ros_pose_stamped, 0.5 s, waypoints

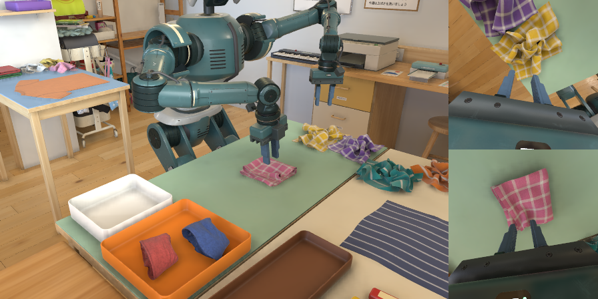R 443 -168 75, 0 17 -99, 5 98 17, 29. L 377 236 129, -1 -1 -100, -71 -70 1, 35. Base. Camera 1028 -982 565, -62 66 -42, 73 69 -1
right_pose: {position: {x: 0.4431, y: -0.1683, z: 0.0750}, orientation: {x: -0.026, y: -0.996, z: -0.086, w: 0.004}}
right_gripper: {position: 0.0291}
left_pose: {position: {x: 0.3765, y: 0.2356, z: 0.1295}, orientation: {x: 0.922, y: -0.388, z: -0.002, w: 0.004}}
left_gripper: {position: 0.0352}
base: {forward: 0.0000, left: 0.0000, turn_left: 0.000}

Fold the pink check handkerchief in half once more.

right_pose: {position: {x: 0.4630, y: -0.1539, z: 0.0493}, orientation: {x: -0.056, y: -0.998, z: -0.003, w: 0.003}}
right_gripper: {position: 0.0261}
left_pose: {position: {x: 0.3766, y: 0.2356, z: 0.1293}, orientation: {x: 0.922, y: -0.388, z: -0.002, w: 0.004}}
base: {forward: -0.0002, left: 0.0000, turn_left: 0.000}
